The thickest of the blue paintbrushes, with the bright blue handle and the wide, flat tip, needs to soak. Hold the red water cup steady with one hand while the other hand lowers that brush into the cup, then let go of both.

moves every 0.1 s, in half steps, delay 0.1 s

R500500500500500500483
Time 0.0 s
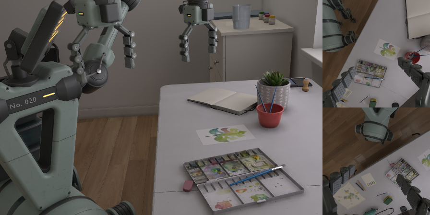C523 R468554434500600500571500570116e391508402 L526570522500600500571500570116e466525580

R508508501499496497500 L507504503500494500500
R522522505500490491467 L516510507499486502500
R542540508498480484500 L533518515499474506500
R561558511497470477460 L548526519499460508500
R577572514495462472460e525522483 L559534524498450510500
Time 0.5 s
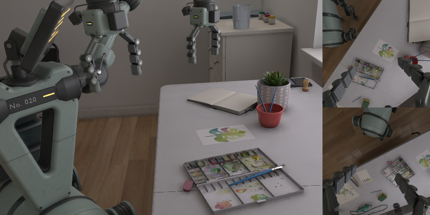C523 R475560436509600499562495578105e393510400 L531573524497600499560502580116e468525579

R584580517494458469460e528526482 L567536527498446510500
R586582518495458467467e532534477 L569536528498444510500
R588584519496456465469e535542474 L569538526500442511500
R586582518496458465500 L569538526500442509500
R582580517495460467484 L569538528499442508500
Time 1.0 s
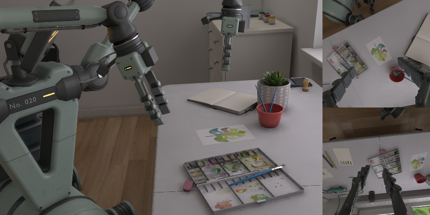C523 R498583440537593503525487596039e401519395 L549583531488599494510508599116e479525573

R582578517495458467500 L567536527499444508500e547514473
R583580519496456465489 L565536526499446508500e548516471
R583582519496458465500 L566536525499446508500e550522472
R581582518497462468500 L567536525499446508500e554536476
R573578517497466472500 L569536526498444510500e558554482
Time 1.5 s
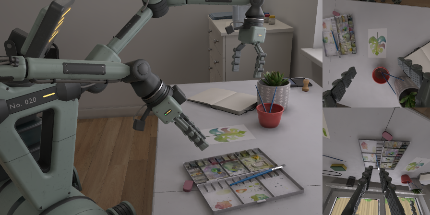C523 R520604445559578518482491598022e413535389 L567593538484597485457507590116e492530565

R563576515496472479500 L569540526498444510500e560560478
R555570513496478483500 L564546524499448508500e554560478
R547564512498484484500 L557556521499452506500e548566484
R537552510499488487500 L550562515499458506500e541564481
R528536506499492493500 L543564512500466504500e536556479
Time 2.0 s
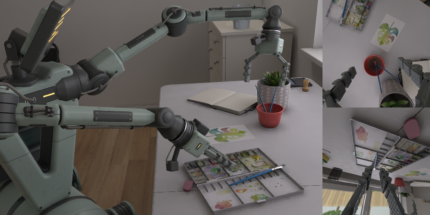C523 R536624449567568531460498592022e425555388 L585606545485596475419502559116e508546559

R516520503498494495500 L532554507498476504500e527548479
L522540505499482502500e522538486
L514522502500490500500
hold
hold
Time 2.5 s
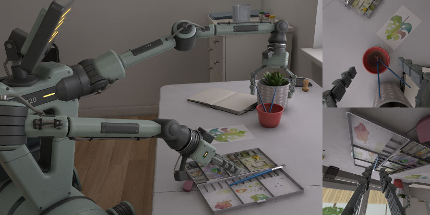C523 R539627450568566533456500590022e427561389 L591617546486595472410499543116e515558553

hold
R502502501 L500502500
R505510502 L499516497500498500500
R509518504499500502500 L496530494
R513528506 L495542491
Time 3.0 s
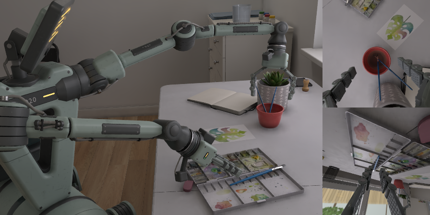C523 R539629450568566532457500590022e428561389 L591619546487595472409500542116e515559554

R515532506501500503500 L494548489
R509530504 L495542491
R504522502 L498528495
R499516502 L499512497
R500512500
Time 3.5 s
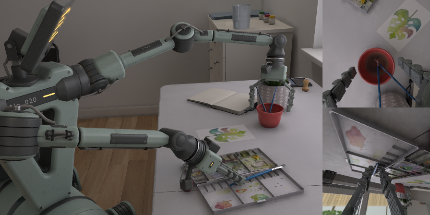C523 R542636451566567533456499590022e431567391 L590629544487595472409500542116e513561558

hold
L500500500
R501500498500500500478 L500500500500500500476
hold
hold
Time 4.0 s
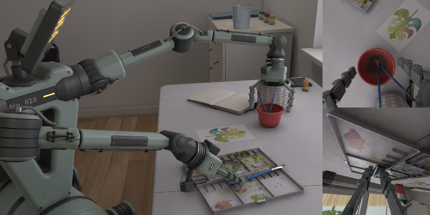C523 R542637451567567533456500590022e431568391 L590629543487595472409500542116e513561558

hold
hold
hold
hold
hold
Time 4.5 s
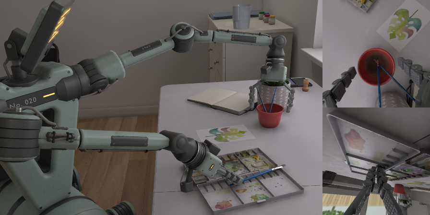C523 R542637451566567533456499590004e431568391 L590629543487595472409500542116e513561558

hold
hold
hold
hold
hold
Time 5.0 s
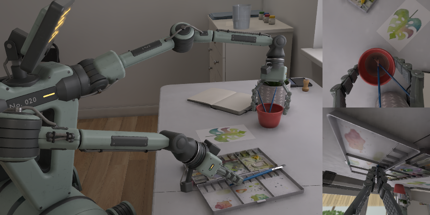C523 R542637451566567533456499590004e431568391 L590629543487595472409500542096e513561558

hold
hold
R498488499
R496474500
R494456499
